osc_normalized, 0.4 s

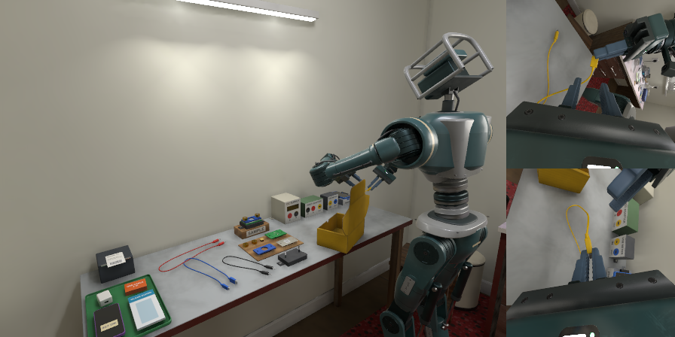R 407 -103 163, 32 62 -71, 72 33 61, 8. L 418 -4 200, -31 -71 -63, -68 -29 67, 35. Base. Camera -511 1169 629, 84 -49 -23, -52 -86 -4

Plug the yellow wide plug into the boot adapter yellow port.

[-0.055, 0.019, 0.049, 0.022, -0.057, 0.003, 1.00, -0.078, -0.245, -0.071, -0.069, 0.156, -0.054, 0.32, 0.000, 0.000, 0.000]
